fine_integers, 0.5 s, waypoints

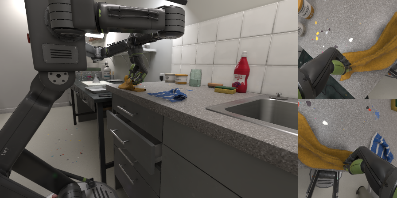R 355 -23 958, -49 19 -85, 79 -31 -53, 0, tips 14 40 125, 20 52 126, 4 50 126, -13 47 121, -28 49 109. L 436 179 961, -49 18 -85, -79 31 53, 0, tips 14 -38 126, 19 -51 126, 4 -49 126, -13 -47 121, -28 -49 109. Base. Camera -19 -759 1052, 53 82 -22, 84 -54 2
35465,-2265,95767,-21861,-14963,4235,0,1436,3955,12483,2002,5152,12592,412,4951,12584,-1253,4659,12122,-2786,4942,10936,43631,17863,96095,15536,-22691,-6396,0,1362,-3805,12563,1883,-5072,12562,377,-4910,12625,-1254,-4703,12117,-2804,-4912,10937,0,0,0

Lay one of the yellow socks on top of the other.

36942,-2898,93647,-21895,-14965,4189,0,1674,6122,11626,1951,3740,11999,469,4269,12216,-1251,4644,12113,-2778,4939,10936,45076,17294,93911,15574,-22720,-6366,0,1679,-6263,11632,1933,-3679,12044,463,-4155,12249,-1252,-4689,12109,-2796,-4910,10937,8,12,0
